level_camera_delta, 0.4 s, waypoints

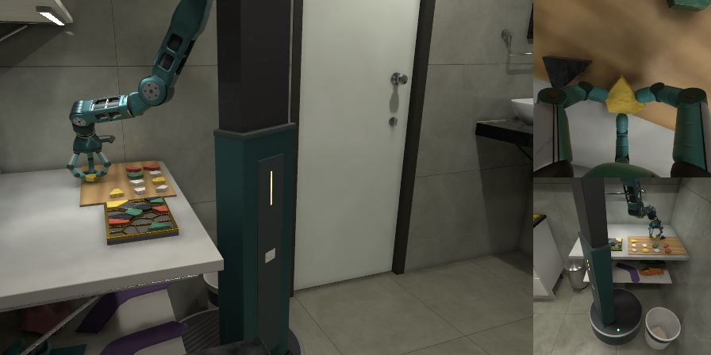R -607 443 1444, 0 100 0, 31 0 -95, 42, tips 0 -31 137, 25 14 136, -24 14 136. Base. Camera 470, 0 29 96, 100 -1 0

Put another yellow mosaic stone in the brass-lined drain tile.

R508469439499560502485t500504498i493496496m507496496 B500500500
